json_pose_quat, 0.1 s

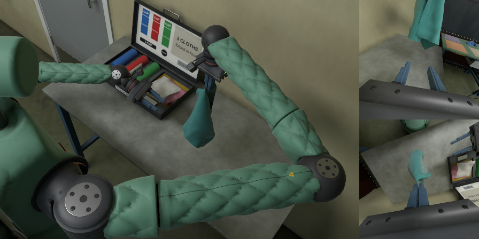R 689 -141 442, 0 0 -100, 7 100 0, 2. L 640 63 223, 16 -93 -34, -99 -17 0, 44. Base. Camera -34 -569 1317, 49 37 -79, 64 -77 3
{"right": {"position": [0.689, -0.141, 0.442], "rotation": [0.001, 0.036, 0.999, -0.001], "gripper": 0.002}, "left": {"position": [0.640, 0.063, 0.223], "rotation": [0.369, 0.627, -0.527, 0.439], "gripper": 0.044}, "base": [0.000, 0.000, 0.000]}

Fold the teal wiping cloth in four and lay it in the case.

{"right": {"position": [0.688, -0.140, 0.441], "rotation": [0.000, 0.192, 0.981, -0.001], "gripper": 0.005}, "left": {"position": [0.640, 0.063, 0.224]}}
